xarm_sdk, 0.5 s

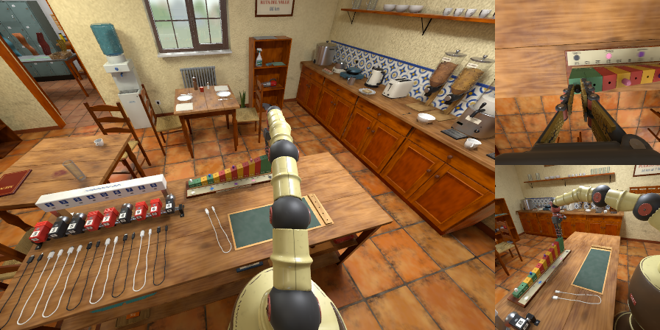R 675 -537 202, 0 1 -100, 40 92 1, 14. Base. Camera 45 134 947, 57 -45 -69, -61 -79 0
arm.set_servo_cartesian([675.3, -537.4, 202.2, 179.7, -0.1, 156.6])
arm.set_gripper_position(87)
base.move(0.0, 0.0, 0.0)

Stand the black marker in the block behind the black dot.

arm.set_servo_cartesian([675.0, -537.3, 200.0, 179.7, -0.3, 156.6])
arm.set_gripper_position(192)
base.move(0.1, 0.1, 0.0)
